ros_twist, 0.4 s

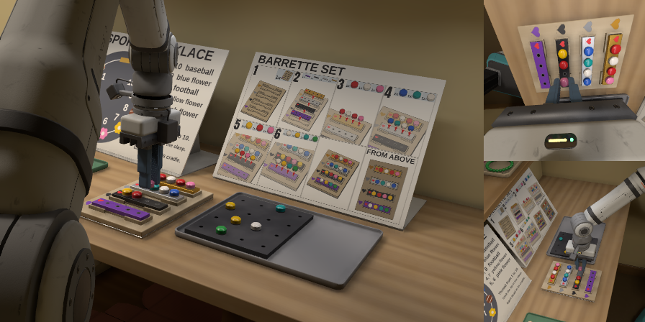R 430 484 70, -1 0 -100, 91 42 -1, 16. Camera -9 -343 419, 58 75 -31, 80 -59 8

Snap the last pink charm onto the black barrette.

twist: {linear: {x: -0.003, y: 0.006, z: -0.022}, angular: {x: 0.00, y: 0.00, z: 0.00}}
gripper: {position: 0.000}
